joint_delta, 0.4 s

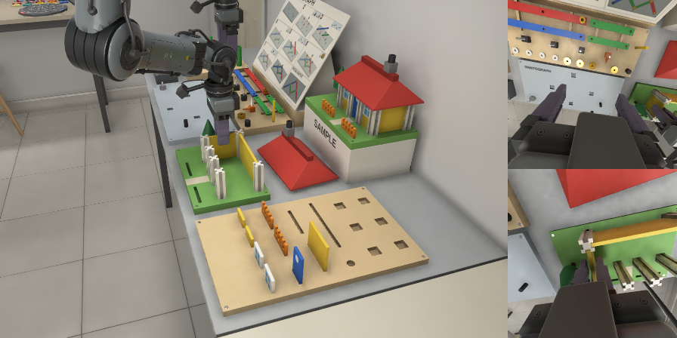R joints -13 2 -51 85 32 -72 20, 209 7 65, 0 0 -100, -1 -100 0, 17. L joints -22 -1 5 117 6 -94 -11, 300 280 196, 0 0 -100, 0 -100 0, 94. Torso joints 686. Base. Camera 2 -941 611, 24 80 -55, 95 -30 -1

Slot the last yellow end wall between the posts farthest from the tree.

R527570437619548399481500 L500500499500500500500500
